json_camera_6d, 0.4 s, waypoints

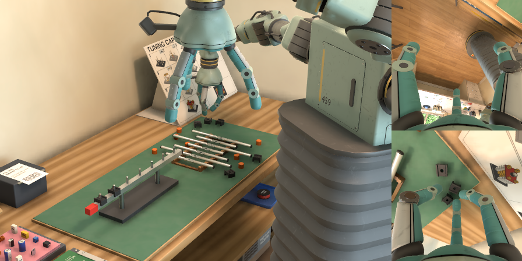R 44 -80 2276, -1 92 39, 31 -37 88, 29, tips 0 -40 147, 12 7 147, -12 6 147. L 13 -51 1043, -1 92 40, -38 -37 85, 142, tips 0 82 147, 71 -41 147, -71 -41 147. Base. Camera 906, 1 -92 -40
{"right": {"position": [0.044, -0.080, 2.276], "rotation": [-0.951, -0.131, 0.281, 0.310, -0.371, 0.875], "gripper": 0.029, "thumb": [0.000, -0.040, 0.147], "index": [0.012, 0.007, 0.147], "middle": [-0.012, 0.006, 0.147]}, "left": {"position": [0.013, -0.051, 1.043], "rotation": [-0.925, 0.146, -0.351, -0.380, -0.373, 0.846], "gripper": 0.142, "thumb": [0.000, 0.082, 0.147], "index": [0.071, -0.041, 0.147], "middle": [-0.071, -0.041, 0.147]}, "base": [0.000, 0.000, 0.000]}

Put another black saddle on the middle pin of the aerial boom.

{"right": {"position": [0.048, -0.048, 2.301], "rotation": [-0.967, -0.110, 0.229, 0.254, -0.385, 0.887], "gripper": 0.029, "thumb": [0.000, -0.040, 0.147], "index": [0.012, 0.008, 0.147], "middle": [-0.012, 0.006, 0.147]}, "left": {"position": [0.013, -0.051, 1.042], "rotation": [-0.925, 0.146, -0.352, -0.381, -0.374, 0.846], "gripper": 0.142, "thumb": [0.000, 0.082, 0.147], "index": [0.071, -0.041, 0.147], "middle": [-0.071, -0.041, 0.147]}, "base": [0.000, 0.000, 0.000]}
